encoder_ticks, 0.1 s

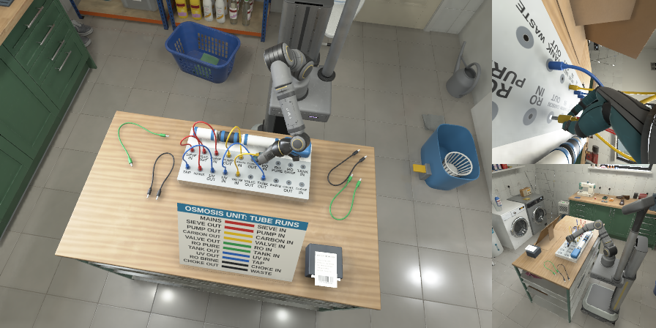R joints 38 41 53 103 -88 86 75, 474 -131 87, -43 -51 -74, 76 -65 1, 2, tips 12 29 105, 13 48 106, 5 38 53. Torso joints 565. Base. Camera 1069 -107 1191, -45 -5 -89, -14 99 2
2483,2520,2646,3225,1048,3024,2896,2,12,29,105,13,48,106,5,38,53,565,0,0,2048

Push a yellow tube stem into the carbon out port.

2482,2524,2642,3226,1044,3022,2901,0,15,54,94,18,23,93,5,38,53,565,0,0,2048
